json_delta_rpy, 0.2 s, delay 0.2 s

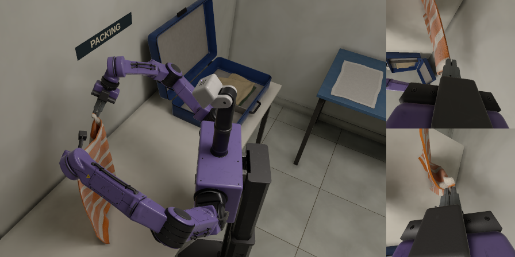R 546 -99 575, 40 33 -86, 91 -1 42, 6. L 549 155 578, 33 -62 -71, 90 0 43, 2. Base. Camera 136 913 1535, 2 -71 -70, -100 -7 5

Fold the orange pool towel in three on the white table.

{"right": {"grip": 0.04}, "left": {"position": {"x": -0.6, "y": -0.4, "z": 0.9}, "grip": 0.00}}
